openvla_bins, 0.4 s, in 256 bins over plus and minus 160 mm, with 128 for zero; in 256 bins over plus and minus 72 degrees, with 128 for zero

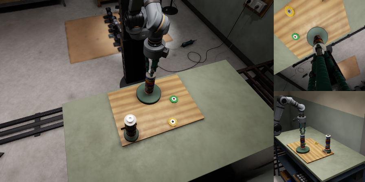R 82 -112 871, 0 56 83, -86 43 -29, 32. Base. Camera 914, 0 -56 -83

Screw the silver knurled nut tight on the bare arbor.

128 128 127 128 174 195 52 128 128 128
